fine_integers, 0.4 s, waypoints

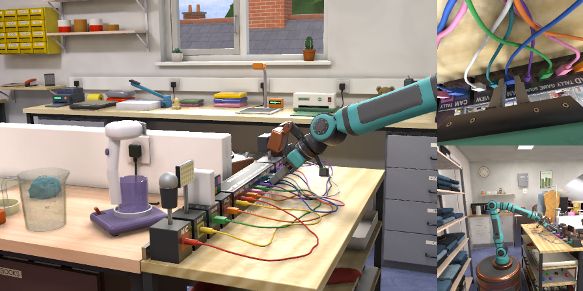R 649 122 52, 67 25 -70, -35 94 0, 19. Base. Camera -344 1385 471, 68 -70 -19, -72 -69 -3
64881,12193,5171,-4181,23216,1736,1875,0,0,0

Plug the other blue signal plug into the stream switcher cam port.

66519,12764,5166,-4154,23059,1769,0,1,0,0
